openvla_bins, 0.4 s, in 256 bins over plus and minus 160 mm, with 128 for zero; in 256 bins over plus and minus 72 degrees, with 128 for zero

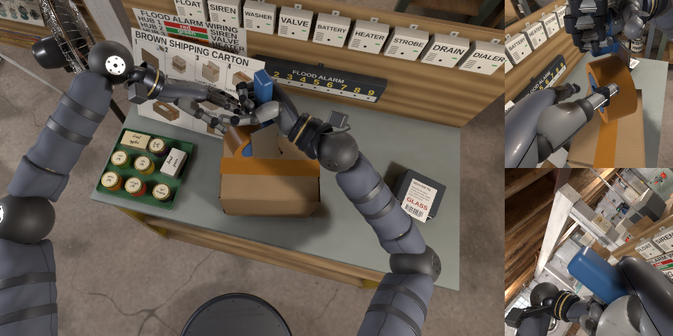R -49 -125 570, -100 5 -6, -6 -96 26, 10, tips 15 8 124, 26 27 75, 6 39 65, -9 34 62, -19 27 79. L -101 -80 689, 23 71 66, -88 44 -17, 46, tips 76 -75 93, 24 -132 109, 4 -141 115, -17 -138 104, -39 -122 86. Base. Camera 992, -1 -37 -93

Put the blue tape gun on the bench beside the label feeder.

128 128 128 128 128 128 29 128 128 128 128 128 128 128 128 128 128 128 128 128 128 128 128 128 128 128 128 128 255 85 169 136 128 137 132 128 145 132 130 145 136 135 138 136 128 128 128
